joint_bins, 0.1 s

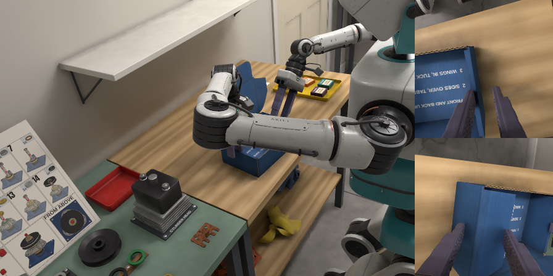R joints 78 56 -83 111 -77 58 -125, 443 -100 74, 8 61 -79, 9 79 61, 60. L joints 104 31 -103 96 -78 82 -124, 473 125 87, 0 -1 -100, 12 99 -1, 28. Torso joints 292. Base. Camera -83 849 761, 56 -61 -56, -79 -59 -15

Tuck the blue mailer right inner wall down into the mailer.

135 120 124 128 119 138 141 108 128 128 128 128 128 128 128 58 128 128 128 128
